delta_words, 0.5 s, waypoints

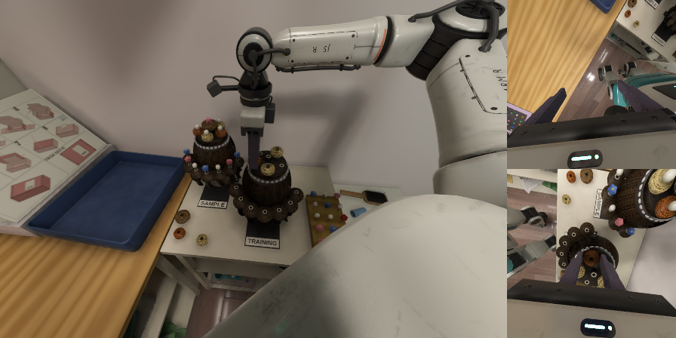R 2 327 369, 0 100 0, 9 0 100, 42. L -333 89 -140, 0 100 0, 83 0 56, 128. Base. Head -34 45. Camera 600, 0 71 71, 100 0 0

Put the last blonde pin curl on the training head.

R left 22 up 31 near 6 cw 3 open 6 L right 0 B500500500
